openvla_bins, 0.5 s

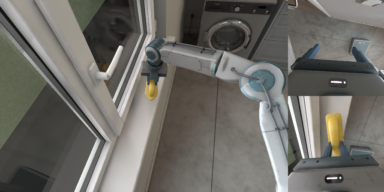R 40 -66 850, -4 53 85, 100 6 1, 25. L -230 1060 -80, 10 55 83, 18 -83 53, 110. Camera 1788, -10 -55 -83

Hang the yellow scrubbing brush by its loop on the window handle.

126 108 84 168 75 94 0 127 128 128 128 128 128 255
